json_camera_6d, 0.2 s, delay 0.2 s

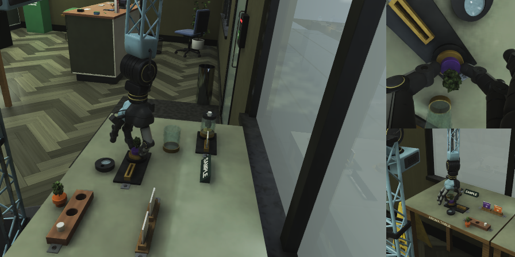R -193 64 1002, -12 86 49, -72 -42 56, 31, tips 0 -29 175, 30 95 176, 0 26 178, -30 95 176. Camera 1446, 8 -88 -46
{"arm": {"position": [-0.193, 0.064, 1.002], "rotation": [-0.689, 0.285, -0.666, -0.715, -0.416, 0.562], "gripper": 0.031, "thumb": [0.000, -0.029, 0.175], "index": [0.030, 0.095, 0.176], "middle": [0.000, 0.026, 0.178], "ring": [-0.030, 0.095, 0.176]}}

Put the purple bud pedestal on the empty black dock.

{"arm": {"position": [-0.193, 0.064, 1.002], "rotation": [-0.689, 0.285, -0.666, -0.715, -0.416, 0.562], "gripper": 0.035, "thumb": [0.000, -0.031, 0.175], "index": [0.030, 0.096, 0.176], "middle": [0.000, 0.027, 0.178], "ring": [-0.030, 0.096, 0.176]}}
